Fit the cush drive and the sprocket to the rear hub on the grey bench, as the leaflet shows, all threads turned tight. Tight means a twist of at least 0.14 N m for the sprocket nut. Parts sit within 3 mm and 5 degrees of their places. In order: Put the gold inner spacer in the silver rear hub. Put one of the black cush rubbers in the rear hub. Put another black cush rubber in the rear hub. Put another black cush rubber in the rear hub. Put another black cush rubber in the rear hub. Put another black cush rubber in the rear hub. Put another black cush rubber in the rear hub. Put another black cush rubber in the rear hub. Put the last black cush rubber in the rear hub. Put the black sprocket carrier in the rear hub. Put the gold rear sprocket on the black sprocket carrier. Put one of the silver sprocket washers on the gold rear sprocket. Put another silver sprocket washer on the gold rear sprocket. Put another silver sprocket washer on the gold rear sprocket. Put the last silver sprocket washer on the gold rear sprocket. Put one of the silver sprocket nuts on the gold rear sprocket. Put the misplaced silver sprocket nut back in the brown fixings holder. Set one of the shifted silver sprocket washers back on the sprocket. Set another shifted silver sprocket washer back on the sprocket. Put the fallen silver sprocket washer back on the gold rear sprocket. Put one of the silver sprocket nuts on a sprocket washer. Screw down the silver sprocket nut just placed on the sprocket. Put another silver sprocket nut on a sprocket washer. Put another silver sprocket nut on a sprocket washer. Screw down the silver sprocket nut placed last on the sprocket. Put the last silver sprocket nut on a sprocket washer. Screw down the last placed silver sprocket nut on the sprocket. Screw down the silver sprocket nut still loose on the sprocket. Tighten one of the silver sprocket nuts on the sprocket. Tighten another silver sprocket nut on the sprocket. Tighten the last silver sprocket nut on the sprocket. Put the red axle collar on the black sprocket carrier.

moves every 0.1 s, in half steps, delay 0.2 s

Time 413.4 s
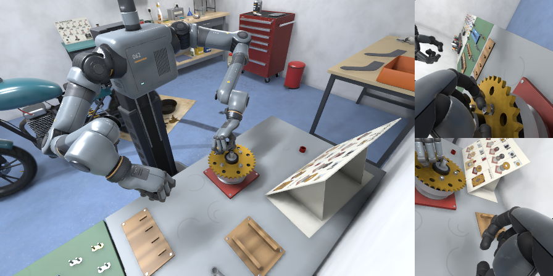C541 R454622327500600500600500502007t517530608i525563609m506544574r487540567e362607369 L507642389519588456578514561010t517471608i526434610m506456575r487460567e530572505

L482500463
L514502453e500486454
L532500473e503474472
L536500505
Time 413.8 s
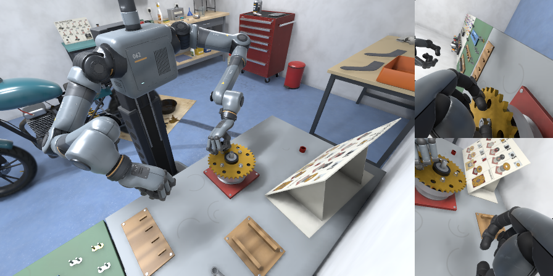C541 R454622327500600500600500502007t517530608i525563609m506544574r487540567e362607369 L504642385519588456578513561011t518473608i526436609m506456575r487460567e529574503

L518498537500500500500
L489498546
L467500525
L461500494
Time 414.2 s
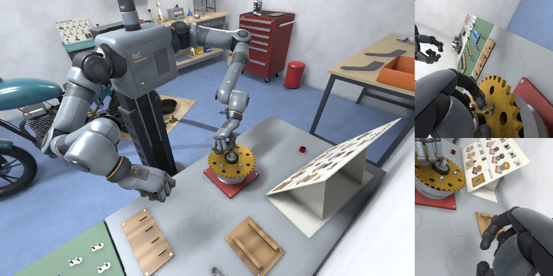C541 R454622327500600500600500502007t517530608i525563609m506544574r487540567e362607369 L508642387519588456578514561010t517472607i526434610m506456575r487460567e530570503

L482500463
L515502455
L533500475
L537500507
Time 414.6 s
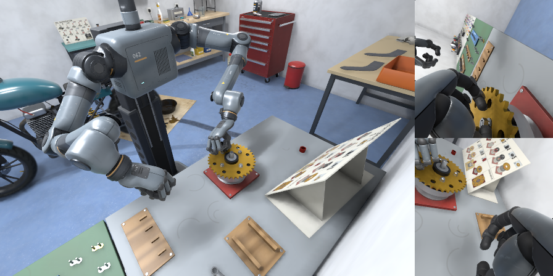C541 R454622327500600500600500502007t517530608i525563609m506544574r487540567e362607369 L504642385519588456578513561011t517473608i526436609m506456575r487460567e529573502

L517498535e505480528
L488500547
L467500525
L461500494
